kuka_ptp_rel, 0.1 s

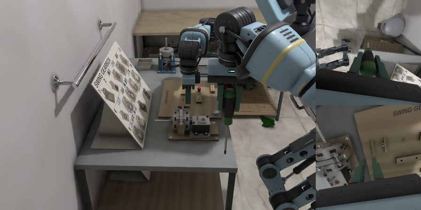R joints 126 22 -88 97 -88 93 78, 514 -63 84, 0 0 -100, -6 -100 0, 19. L joints 162 62 -94 103 116 -114 127, 440 349 299, -1 0 -100, 99 -16 -1, 31. Torso joints 289. Base. Camera 596 1053 721, 3 -86 -51, -100 -1 -3

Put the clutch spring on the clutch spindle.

R: PTP_REL {A1 -0.64, A2 1.98, A3 -0.23, A4 -0.03, A5 -0.65, A6 -0.42, A7 -2.04}
L: GRIP(0.0)
